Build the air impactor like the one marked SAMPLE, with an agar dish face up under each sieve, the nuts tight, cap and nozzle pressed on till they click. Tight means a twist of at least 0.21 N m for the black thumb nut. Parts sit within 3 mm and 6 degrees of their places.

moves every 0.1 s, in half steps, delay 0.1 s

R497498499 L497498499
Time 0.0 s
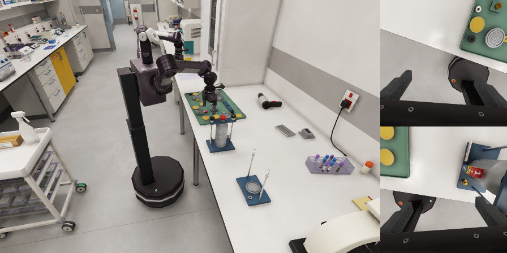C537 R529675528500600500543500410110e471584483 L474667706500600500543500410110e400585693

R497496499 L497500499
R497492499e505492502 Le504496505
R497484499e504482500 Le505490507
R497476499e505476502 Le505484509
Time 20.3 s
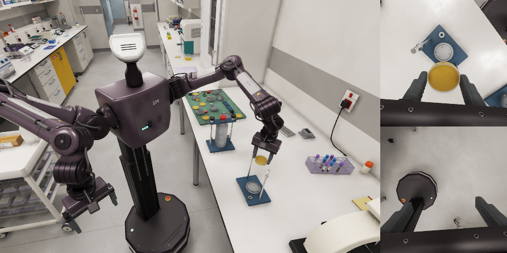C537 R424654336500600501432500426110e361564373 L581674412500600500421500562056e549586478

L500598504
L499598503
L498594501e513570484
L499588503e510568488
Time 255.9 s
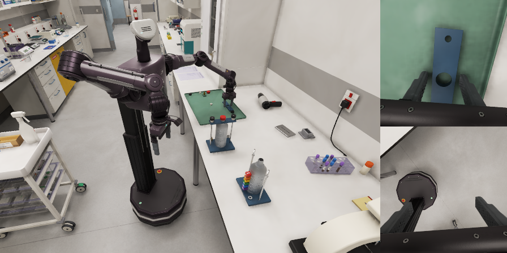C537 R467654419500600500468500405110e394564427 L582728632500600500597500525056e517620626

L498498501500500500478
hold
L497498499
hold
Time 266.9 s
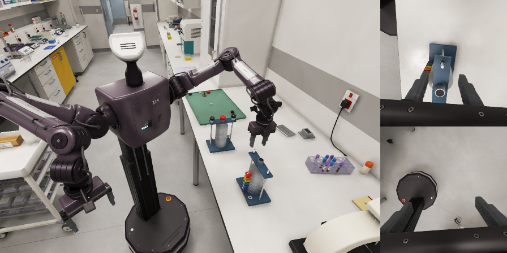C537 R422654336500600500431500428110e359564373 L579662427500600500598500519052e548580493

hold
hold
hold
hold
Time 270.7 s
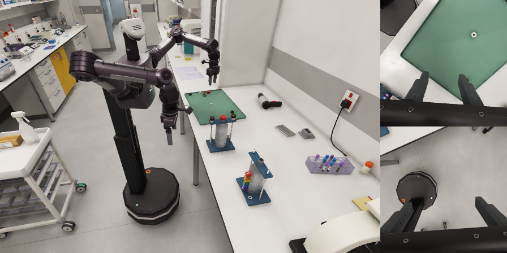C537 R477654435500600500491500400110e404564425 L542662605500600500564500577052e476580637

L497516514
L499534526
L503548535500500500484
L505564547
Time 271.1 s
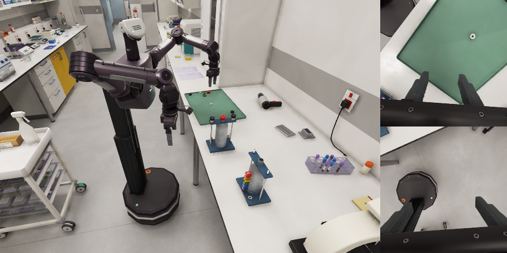C537 R477654435500600500491500400110e404564425 L542668609499600501564500576052e476582639

L505574554
L504580556e505548519
L505580558499498498500e506558521
L503580559e505560519
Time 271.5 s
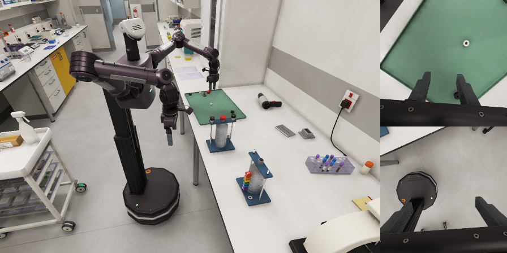C537 R477654435500600500491500400110e404564425 L544687622499600500564500577036e477593644

L504580556e507558512
L504580556e507558508
L505576554e508552503
L503566548e507548502
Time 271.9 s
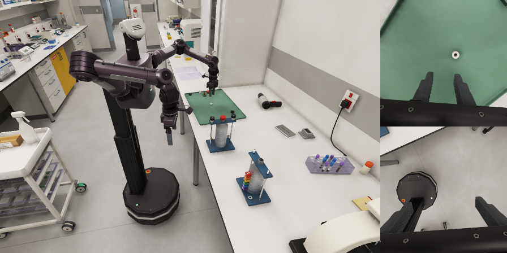C537 R477654436500600500491500400110e404564425 L545705634499600500564500577036e478606646

L502554538e507542497
L499536526
L499520515
L500506506
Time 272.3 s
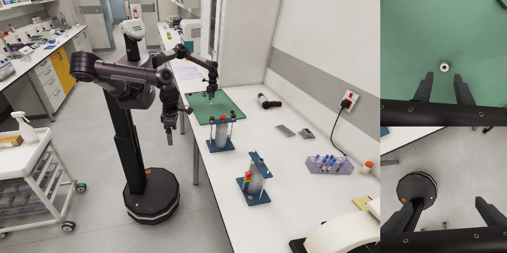C537 R477654436500600500491500400110e404564426 L546713641499600500564500577036e479611646

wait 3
L497498499
hold
L499498496
hold
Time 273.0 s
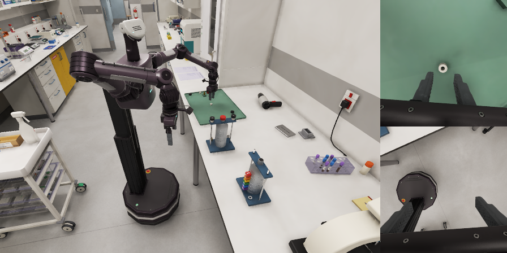C537 R477654436500600500491500400110e404564426 L546714641500600500564500577036e479612646

hold
hold
L496506500
L496514500
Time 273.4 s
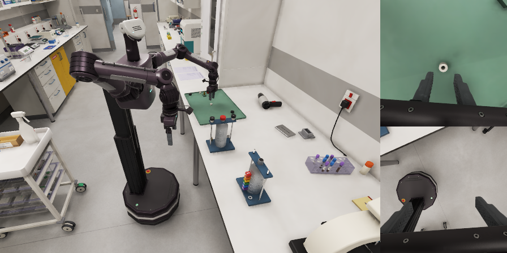C537 R477654436500600500491500400110e404564426 L546714641500600500564500577036e479612646

L497530499
L499542498
L497544499
L497540499
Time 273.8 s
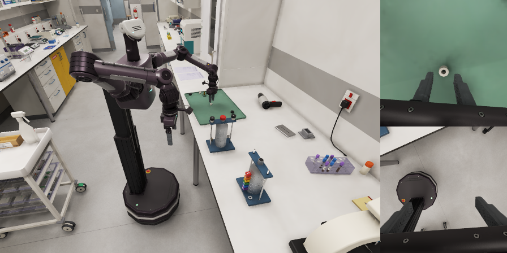C537 R477654436500600500491500400110e404564426 L546722640499600500564500577036e481616644

L497528499
L497516499
L498506501
hold
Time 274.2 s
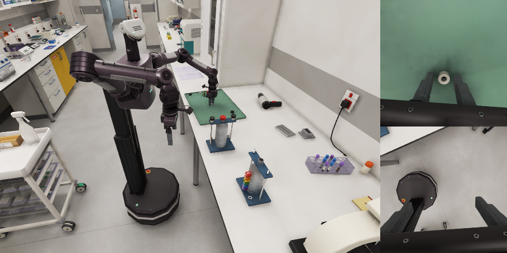C537 R477654436500600500491500400110e404564426 L546728640499600500564500577036e482618643

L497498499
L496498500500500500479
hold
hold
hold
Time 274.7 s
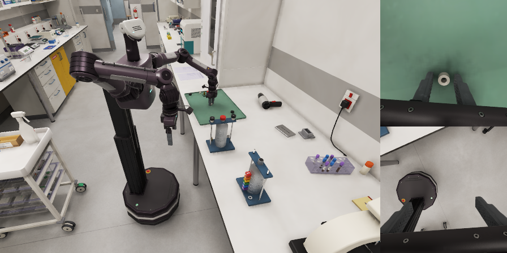C537 R477654436500600500491500400110e404564426 L546728640500600500564500577027e482619643

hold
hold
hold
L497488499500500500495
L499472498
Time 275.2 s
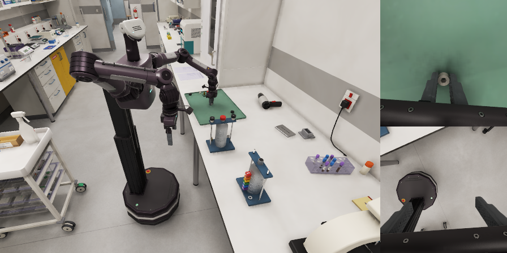C537 R477654436500600500491500400110e404564426 L546727640499600500564500577019e482618643

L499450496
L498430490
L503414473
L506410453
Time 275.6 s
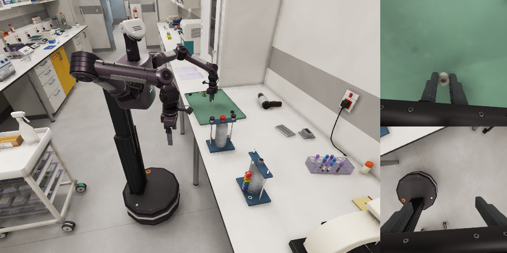C537 R477654436500600500491500400110e404564426 L547713638500600500564500577019e479612646

L511412438
L512416429
L512416425e520460473
L513418427500502500500e524460467
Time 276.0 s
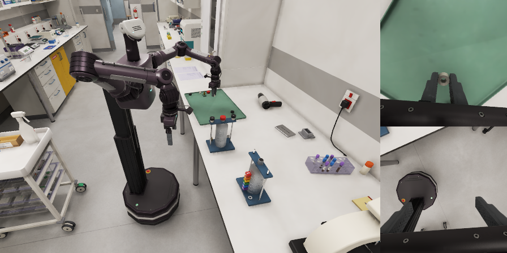C537 R477654436500600500491500400110e404564425 L550694623500600500564500577019e481604643

L513418427e527452458
L511420427e523444453
L511418427e522442447
L511422427e520442441
